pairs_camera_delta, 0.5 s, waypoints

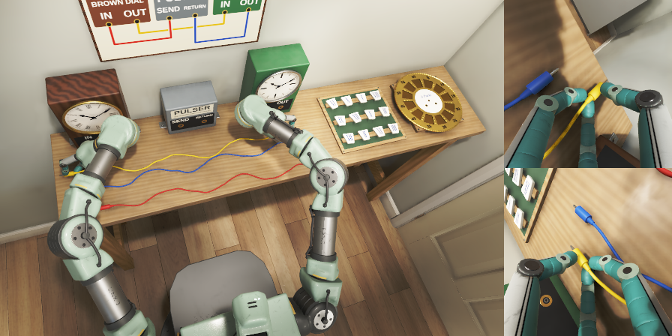R 112 -129 1167, 48 13 87, -79 50 36, 13, tips 0 -24 147, 8 5 147, -8 5 147. L -512 14 998, -74 45 50, -61 -13 -78, 15, tips 0 27 147, 8 -5 147, -8 -5 147. Base. Camera 995, 14 -43 -89

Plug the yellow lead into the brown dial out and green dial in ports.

R: position x=+0 y=-1 z=-3 grip=-6 thumb thumb_x=+0 thumb_y=+8 thumb_z=-1 index index_x=+0 index_y=+0 index_z=+0 middle middle_x=+0 middle_y=+0 middle_z=-1 | L: position x=+0 y=-1 z=-2 grip=-6 thumb thumb_x=+0 thumb_y=-10 thumb_z=+0 index index_x=+0 index_y=+0 index_z=+0 middle middle_x=+0 middle_y=+0 middle_z=+0 | base forward=+0 left=+0 turn_left=+0.0
